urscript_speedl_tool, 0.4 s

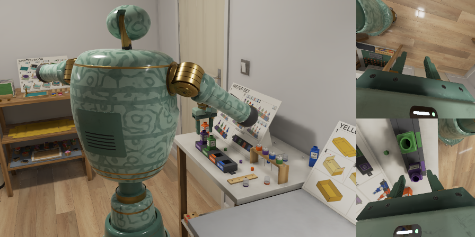R 112 593 1499, 0 100 3, -93 1 -38, 56. L -403 514 1725, 1 100 0, -37 1 93, 46. Base. Camera 691, -1 33 94, 100 3 0

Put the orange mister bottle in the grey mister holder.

speedl(in_tool([-0.078, -0.042, -0.074, 0.00, 0.02, -0.16]), a=5) # right
rq_move(125) # right
speedl(in_tool([0.000, 0.000, 0.000, 0.00, 0.00, 0.00]), a=5) # left
rq_move(148) # left
set_base([0.000, 0.000, 0.000])
